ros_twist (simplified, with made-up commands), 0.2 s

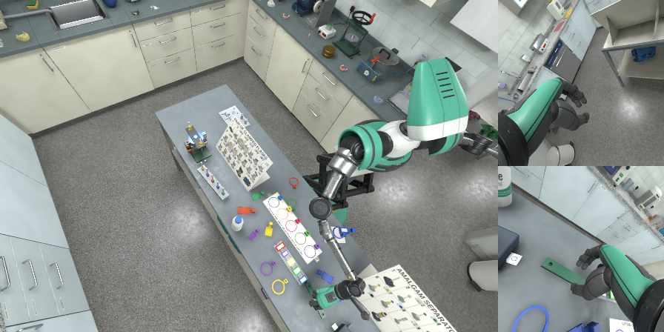R 564 -462 47, 0 0 -100, 16 -99 0, 38, tips 15 20 124, 24 74 126, 7 74 126, -10 40 66, -21 39 60. L 468 401 321, 0 0 -100, -92 39 0, 18, tips 15 -31 124, 23 -64 125, 6 -63 125, -10 -40 66, -22 -39 59. Base. Camera 384 -872 1214, -42 20 -88, 25 96 10

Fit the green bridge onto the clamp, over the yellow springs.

right_twist: {linear: {x: 0.000, y: -0.001, z: -0.017}, angular: {x: 0.00, y: 0.00, z: -0.02}}
right_gripper: {position: 0.038}
right_thumb: {thumb_x: 0.000, thumb_y: 0.000, thumb_z: 0.000}
right_index: {index_x: 0.000, index_y: 0.000, index_z: 0.000}
right_middle: {middle_x: 0.000, middle_y: 0.000, middle_z: 0.000}
right_ring: {ring_x: 0.000, ring_y: 0.000, ring_z: 0.000}
right_little: {little_x: 0.000, little_y: 0.000, little_z: 0.000}
left_twist: {linear: {x: 0.000, y: 0.000, z: 0.000}, angular: {x: 0.00, y: 0.00, z: 0.00}}
left_gripper: {position: 0.018}
left_thumb: {thumb_x: 0.000, thumb_y: 0.000, thumb_z: 0.000}
left_index: {index_x: 0.000, index_y: 0.000, index_z: 0.000}
left_middle: {middle_x: 0.000, middle_y: 0.000, middle_z: 0.000}
left_ring: {ring_x: 0.000, ring_y: 0.000, ring_z: 0.000}
left_little: {little_x: 0.000, little_y: 0.000, little_z: 0.000}
cmd_vel: {linear: {x: 0.000, y: 0.000}, angular: {z: 0.00}}
